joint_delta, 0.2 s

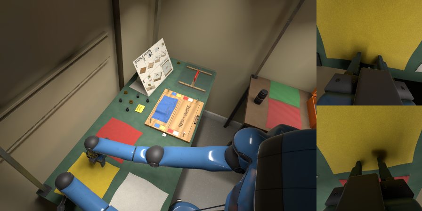R joints -12 59 33 0 -92 -80, 715 -85 -7, 0 0 -100, 100 3 0, 48. L joints -9 55 42 0 -97 -79, 708 114 -7, 0 0 -100, -100 -3 0, 48. Torso joints 552. Base. Camera 303 244 1069, 20 -63 -75, -91 -40 9

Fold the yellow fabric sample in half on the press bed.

R500503487500510500490 L500501493500506500490 B500500500
